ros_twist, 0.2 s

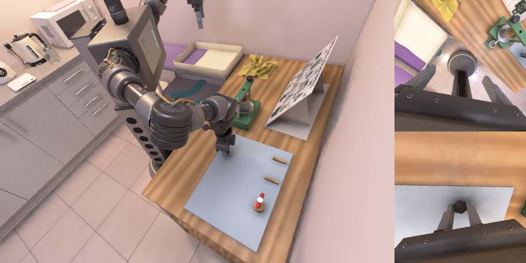R 439 -366 33, 0 0 -100, 24 97 0, 29. L 367 121 413, 0 0 -100, 0 -100 0, 110. Camera 484 -844 766, -19 63 -76, 98 7 -19

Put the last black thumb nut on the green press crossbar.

right_twist: {linear: {x: 0.018, y: 0.052, z: 0.122}, angular: {x: 0.00, y: 0.00, z: 0.75}}
right_gripper: {position: 0.020}
left_twist: {linear: {x: 0.000, y: 0.000, z: 0.000}, angular: {x: 0.00, y: 0.00, z: 0.00}}
left_gripper: {position: 0.110}
